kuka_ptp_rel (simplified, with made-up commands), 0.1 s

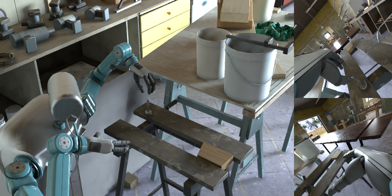R joints 109 39 -29 137 -97 86 -57, 470 -46 1009, -4 90 -43, 99 -3 -15, 96, tips 15 -12 123, 21 106 124, 4 106 125. L joints 143 113 -65 122 115 -83 -4, 416 437 929, 26 -10 -96, -90 34 -28, 34, tips 15 -23 124, 21 -71 126, 4 -71 125. Torso joints 18. Camera 1028 -1085 1899, -32 79 -52, 94 35 -4

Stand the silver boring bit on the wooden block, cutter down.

L: PTP_REL {A1 -0.08, A2 0.60, A3 -0.64, A4 0.66, A5 -0.11, A6 0.73, A7 -0.20}
L: GRIP(34.0)
